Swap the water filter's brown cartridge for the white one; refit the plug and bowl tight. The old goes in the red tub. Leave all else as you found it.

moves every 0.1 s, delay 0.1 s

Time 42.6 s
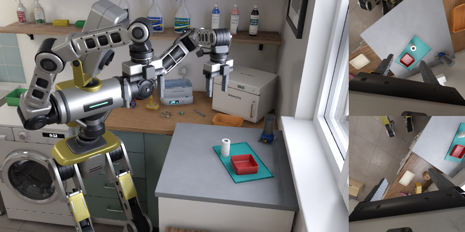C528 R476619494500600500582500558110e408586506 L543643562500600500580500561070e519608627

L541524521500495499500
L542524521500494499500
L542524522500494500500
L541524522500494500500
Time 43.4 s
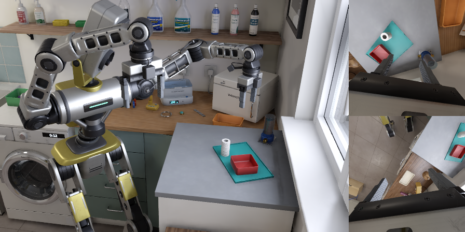C528 R476619494500600500582500558110e408586506 L578664580499600500568500573070e525620629

L541524521500494499500
L541524521500495499500
L540522520500496499500
L536520517500497499500
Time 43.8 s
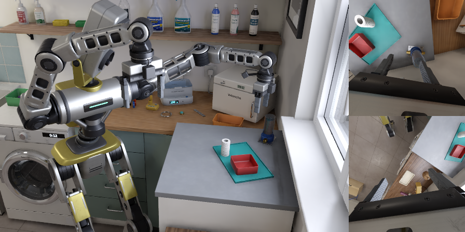C528 R476619494500600500582500558110e408586506 L596674590499600500562500578070e530622622

L528515512500498499500
L519510507
L510505503
hold
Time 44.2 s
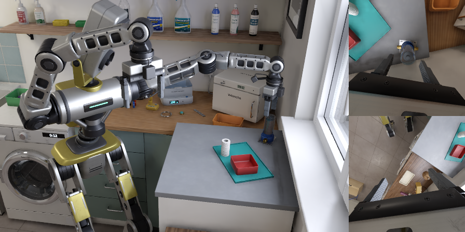C528 R476619494500600500582500558110e408586506 L606680595500600500560500580070e535627610

hold
hold
L500500500500499500500
L500500500
hold
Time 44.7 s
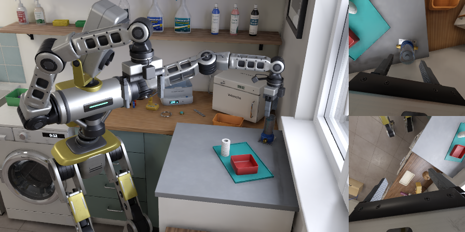C528 R476619494500600500582500558110e408586506 L606680595500600500560500580070e536627609

hold
L501507500
L501516500
L501525501
L501529501
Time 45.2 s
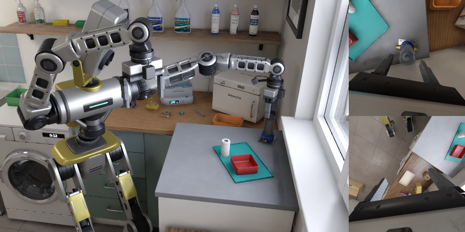C528 R476619494500600500582500558110e408586506 L607683595500600500560500580070e536628609

L501525500
L500516500
L500507500
hold
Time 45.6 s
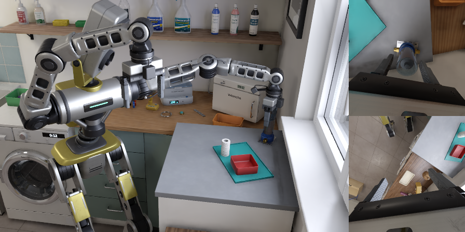C528 R476619494500600500582500558110e408586506 L607693595500600500560500580070e537632610

hold
L500500500500500500464
hold
hold
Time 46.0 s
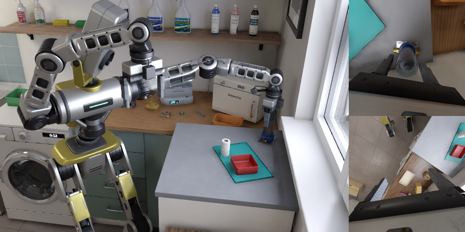C528 R476619494500600500582500558110e408586506 L607694595500600500560500580055e537632610

hold
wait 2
R502505503503503500475 L499492500
R504511507506506500500e501505488 L495485500
R506517510509508499500 L485480499
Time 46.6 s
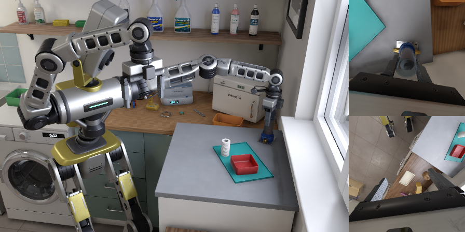C528 R476619494500600501583499556094e408586505 L607694595500600500560500580046e536632610

R507519511510509499500 L475479499
R507519512509509499500 L473484498
R506515509507506500500 L479491498
R505510505505504500500 L485496498
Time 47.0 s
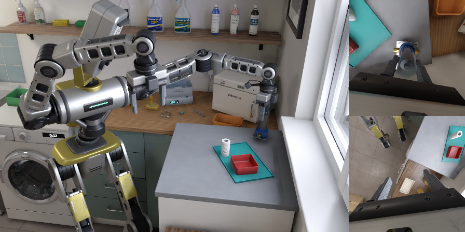C528 R480627499502599514589492545085e409589500 L598687595500600501560499580046e532629623

R504508505504503499500 L487496499
R503509505503503499500 L487496499
R503509505503503500500 L486497499
R503509504503503500500 L487497499
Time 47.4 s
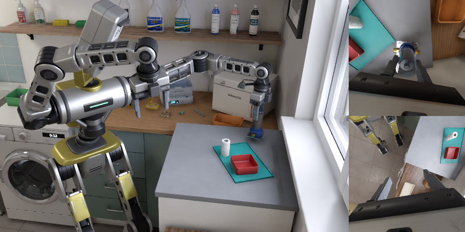C528 R482631501503598520591489540085e409590498 L592686594500600500560500580046e529633630

R503508505503503500500 L488497499e496515510
R503509505504504499500 L486496498e494505510
R505514508505505499500 L480496497e488484513
R508518509507506499500 L474495498
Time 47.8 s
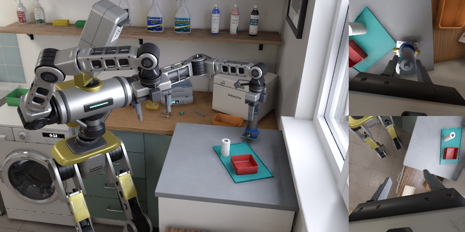C528 R483635503504597525593487534085e409591497 L587687594500600500560500580046e528639634

R508520511508507500500e504505495 L470496500
R510523513509509500500e504506495 L465497499
R513530517511511499500e505509491 L456496498
R515535519513513499500e506513487 L448496498
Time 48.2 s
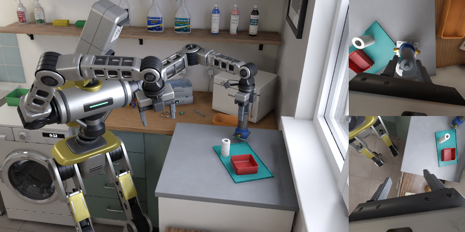C528 R487644508508593535596483522085e411593494 L575686593500600500560500580046e520627641

R516536519514513499500e507516486 L446496497
R517536519514513499500e508517487 L447497494
R517536519514514499500e508519486 L449497488
R517536519514514499500e509521486 L452497480
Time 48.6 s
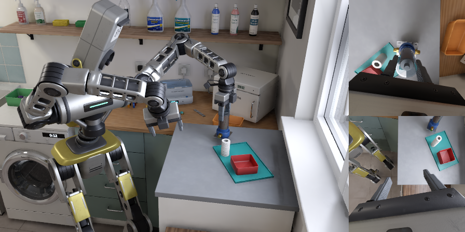C528 R494659516517585550598480500085e414599489 L553686592500600500560500580046e508617647

R517535519515513498500e510523487 L458497470
R517535519514513498500 L466498461
R518536518514514499500 L475498454
R516532516513512500500 L483498454
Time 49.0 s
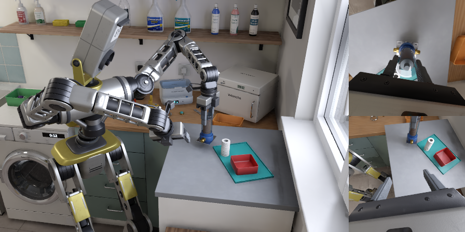C528 R502674524530572562595480477085e418609483 L534686581500600500559500580046e508615646

R512525512510509499500 L490499463
R509518510507507499500 L494499471e530531481
R507515509506507499500 L496498475e525526481
R508517509507507500500 L497498475e515499477
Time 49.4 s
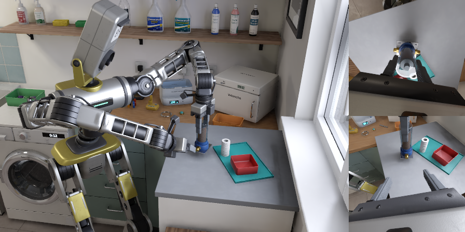C528 R508686530540562568590485460085e422621479 L529686565500600501560499580046e522625637

R511522510509508499500 L496500470e506465468
R513526512510509499500 L493502464
R514528513511511499500 L494507468
R514527514513513499500 L496513479
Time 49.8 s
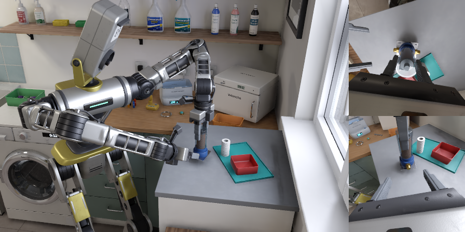C528 R512695534549553570585490448085e424632477 L527687553500600501559500580046e527617623

R511522511512512499500 L499513491
R508516507510509500500 L500509497
R505509504506506500500 L499504499
hold
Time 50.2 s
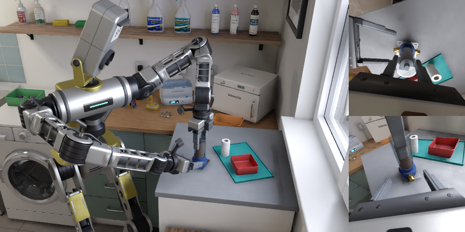C528 R517704539560541569575499434085e425650475 L526693547500600500560500580046e528614615

L500498500
hold
hold
R505502505 L500500500500500500514
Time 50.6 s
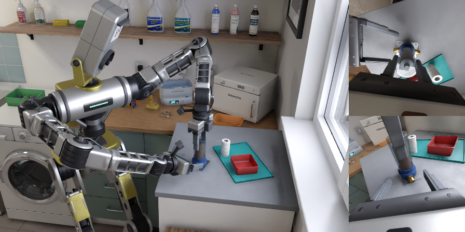C528 R518705540562539568574500432085e425652475 L525694547500600500560500580046e529614615

R511506512 L500500500500502500500
R517510520 L500499501500508500500
R520511522 L499498501500517500500
R516509518500500499500 L499499500500531500500
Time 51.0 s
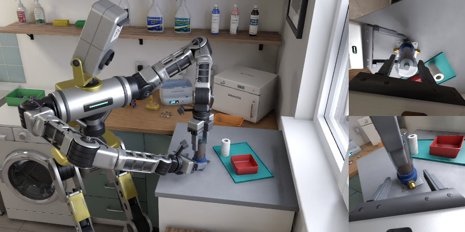C528 R523708545562539568574500433085e429655480 L525694547500600500566500575060e529614615

R510506512500500499460 L500500500500544500500
R505503505 L500500500500550500500
L500500500500552500500
L500500500500552500500
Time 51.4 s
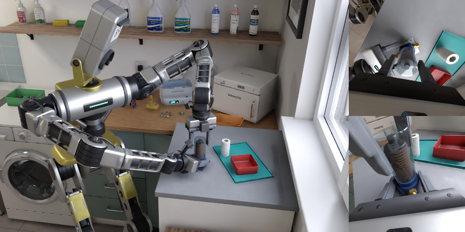C528 R527710550562539568574500433058e433658485 L525693547500600500598500521060e530617617

L500500500500551500500
L500500500500551500500e503509502
L500500500500552500500
L500500500500552499500
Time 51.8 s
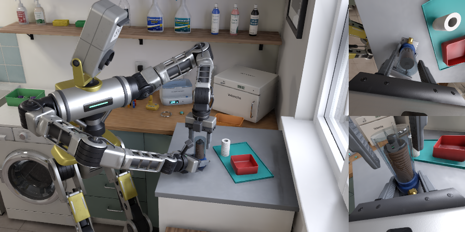C528 R527710549562539568574500433058e433659486 L525693547499600500586500449060e531621617

L500500500500551499500
L500500500500551500500
L500500500500552500500
L500500500500552500500
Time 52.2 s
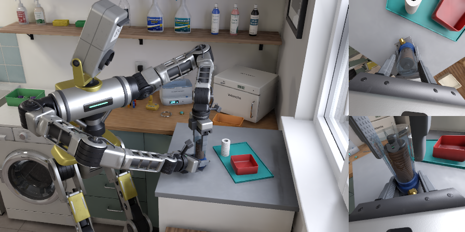C528 R527710549562539568574500433058e433659485 L525693547500600500518500402060e532623618

L500500500500552500500
L501500500500551500500
L500500500500551500500e502507501
L500500500500552500500
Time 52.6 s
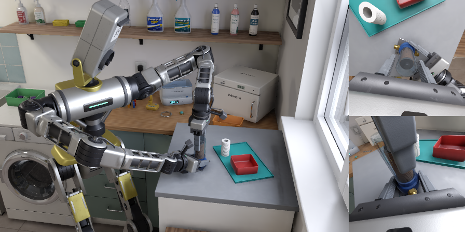C528 R527710549562539568574500433058e433659485 L525693547500600500454500411060e532624618

L500500500500552500500
L501500500500551500500
L500500500500550500500
L500500500500542500500
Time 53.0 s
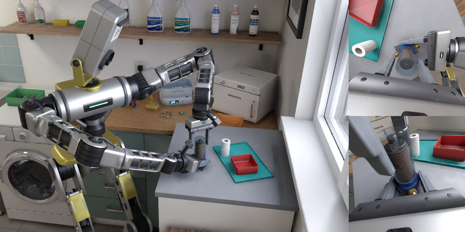C528 R527710549562539568574500433058e433658486 L525693547500600500406500467060e533626618

L500501500500532500500e503512502
L500501500500518500500
hold
hold
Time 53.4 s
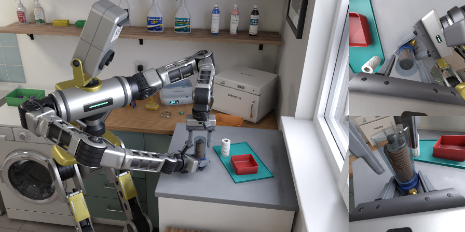C528 R527710549562538568574500433058e433659485 L525694548500600500400500505060e533629618

L501499500500500500474
hold
L500500500
hold
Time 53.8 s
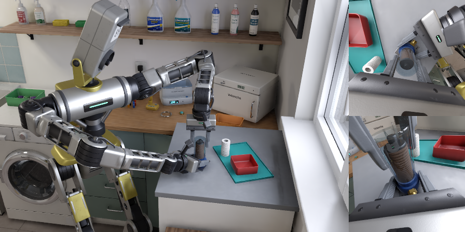C528 R527710549562539568574500433058e433659485 L525693547500600500400500506046e533629618

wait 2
L499500500500491500500
L499500500500481500500
L500500500499465500500e500503501
L500500500500451500500
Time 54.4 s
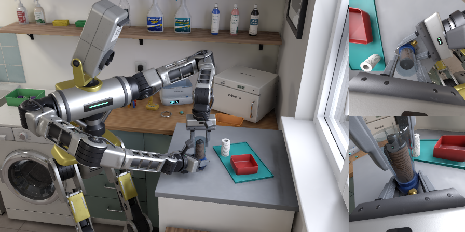C528 R527710550561539569575500434058e433659486 L525693548500600500400500494046e533629618

L500500500500444500500
L500500500500443500500
L500500500500444500500e500499500
L499500500500444500500
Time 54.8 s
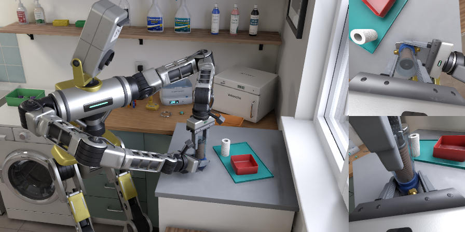C528 R527710550562539568574500433058e433658486 L525693548500600500432500427046e533628618

L499500500500444500500
L500500500500444500500
L500500500500444500500e499498500
L500500500500444500500
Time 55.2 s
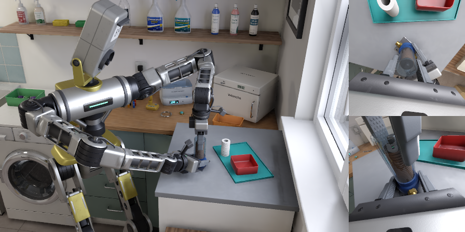C528 R527710549562539568574500433058e433658485 L525693547500600500506500400046e533627618

L499500500500444500500
L499500500500444500500
L499500500500444500500e500499500
L500500500500444500500
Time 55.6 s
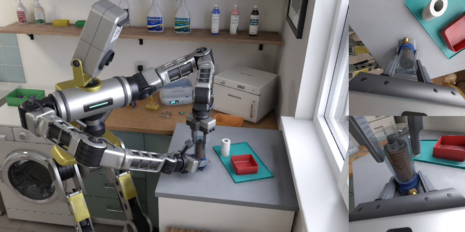C528 R527710549562539568574500433058e433659485 L525693547500600500577500436046e532626618

L500500500500444501500
L500500500500444500500
L499499500500444500500
L499499500500444500500e499497499
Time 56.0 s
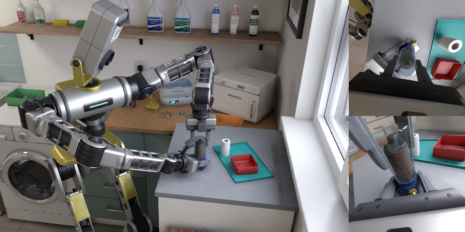C528 R527710549562539568574500433058e433659485 L525693547500600500597500522046e532624618

L500499500500444501500
L500500500500444501500
L499499500500444500500
L499499500500444500500
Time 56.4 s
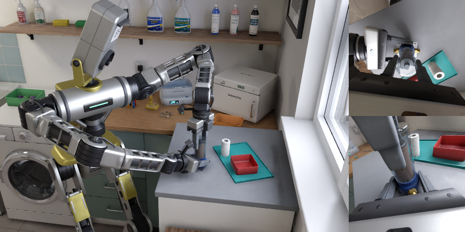C528 R527710549562539568574500433058e433659485 L525693547500600500551500586046e531622618

L499499500500444501500e499496499
L500499500500444501500
L499499500500444500500
L499499500500444500500
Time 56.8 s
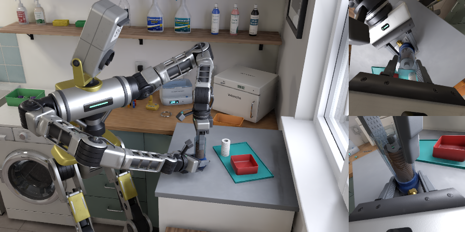C528 R527710549562539568574500433058e433658485 L525693547500600500482500598046e531620617

L500499500500444500500
L500499500500446500500e498495499
L500499500500459500500
L499499500500473500500
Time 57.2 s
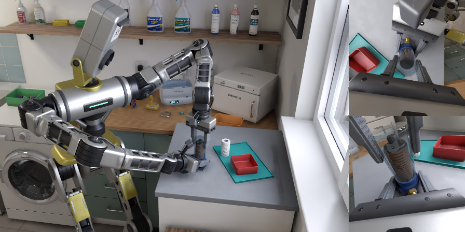C528 R527710549562539568574500433058e433659485 L525693547500600500416500555046e530617616

L499499500500486500500
hold
hold
L500499500500501500514
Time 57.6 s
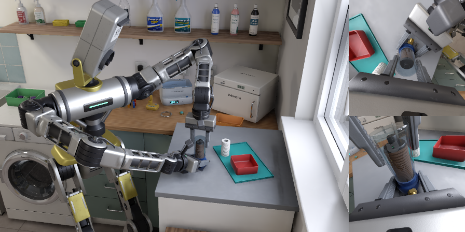C528 R527710549562539568574500433058e433659485 L525693547500600500405500532046e529616616

hold
hold
hold
L500501500500501500500
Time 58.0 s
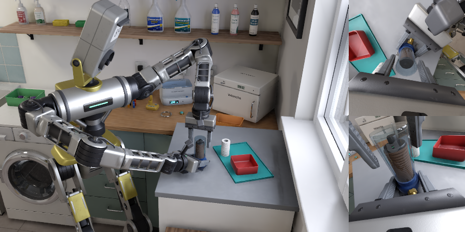C528 R527710549562539568574500433058e433658486 L525692547500600500405500533060e529616616

L500501500500508500500
L500500500500518500500
L500500500500534500500
L500500500500547501500
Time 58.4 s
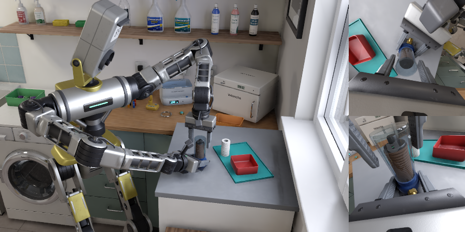C528 R527710549562539568574500433058e433658486 L525693547500600500410500544060e529616616

L500500500500553501500
L500500500500555500500
L500500500500556500500
L500500500500555500500
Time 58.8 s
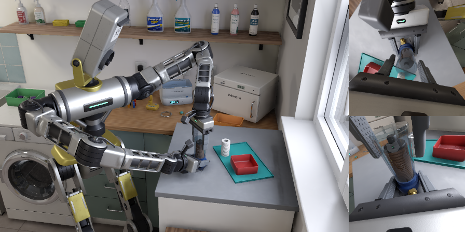C528 R527710549562539568574500433058e433659485 L525692548500600500463500593060e530619617

L501500500500555500500
L500500500500555500500e503509502
L500500500500555500500
L500501500500555500500
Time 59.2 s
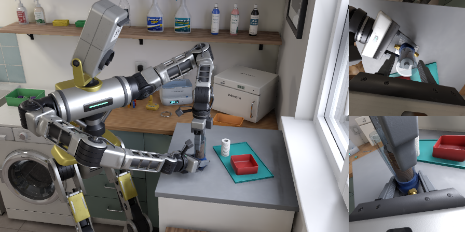C528 R527710549562539568574500433058e433659485 L525692547500600500542500591060e531622618

L500500500500555500500
L500500500500555500500
L500500500500555500500
L500500500500555500500
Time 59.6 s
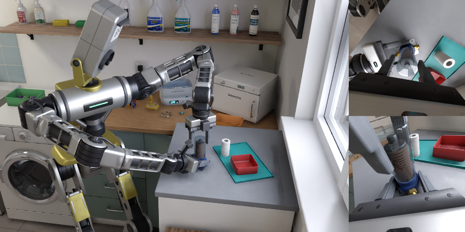C528 R527710549562539568574500433058e433659485 L525692548500600500594500533060e532624618

L500500500500555500500e502507501
L500500500500556500500
L501501500500556500500
L501500500500555500500
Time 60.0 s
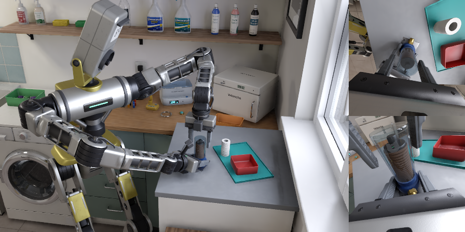C528 R527710549562539568574500433058e433658486 L525692548500600500589500454060e533626618

L500500500500555500500
L500500500500555500500
L500500500500555500500
L500500500500555500500e501505501
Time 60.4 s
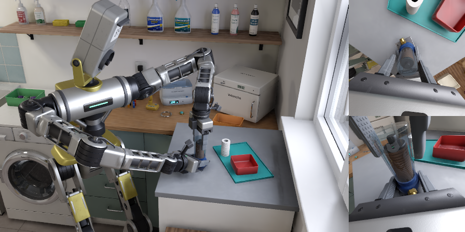C528 R527710549562539568574500433058e433658486 L525692548500600500529500404060e533627618

L500500500499555500500
L500500500499555500500
L500500500500555500500
L500501500500555500500
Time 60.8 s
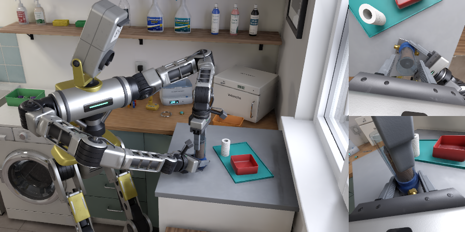C528 R527710549562539568574500433058e433659485 L525692548500600500442500418060e533628619

L500500500500555500500
L500500500500554500500e502506500
L500500500500545500500
L500501500500533500500
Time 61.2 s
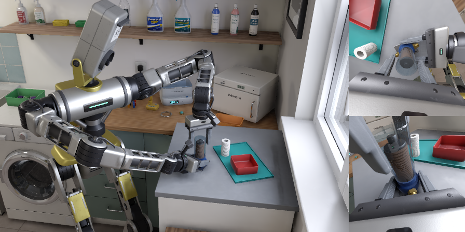C528 R527710549562539568574500433058e433659485 L525692548500600500403500475060e533629619

L500500499500518499500
hold
hold
L501500500500500501474
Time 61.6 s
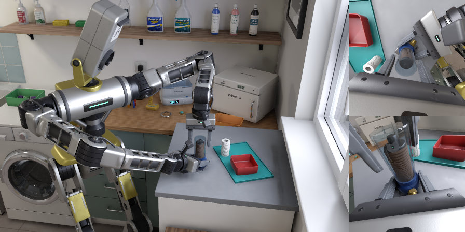C528 R527710549562538568574500433058e433659486 L525693547500600500400500505060e534630618

hold
hold
hold
hold
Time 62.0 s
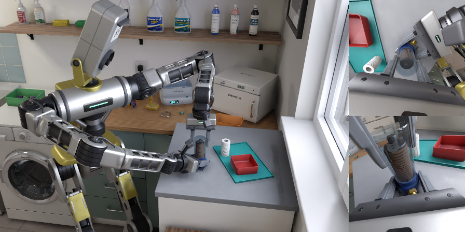C528 R527710549562539568574500433058e433658486 L525692547500600500400500506046e534630618

hold
L499500501500491500500
L499500501500481500500
L499500500500465500500
L499500500500452500500
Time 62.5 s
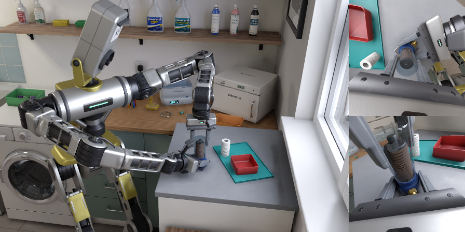C528 R527710549562538568574500433058e433659485 L525692547500600500401500487046e533630619

L499500500500446500500
L499500500500444500500e500501501
L499500500500444500500
L499500500500444500500
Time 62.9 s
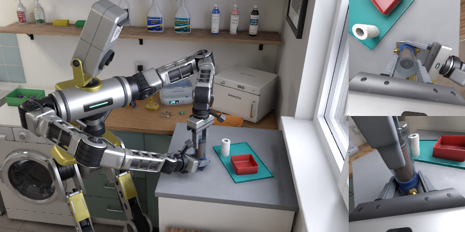C528 R527710549562538568574499433058e433659485 L525692547500600500448500415046e533629619

L499500500500444500500
L499500500500444500500
L499500500500444501500
L499500500500444500500e500499500
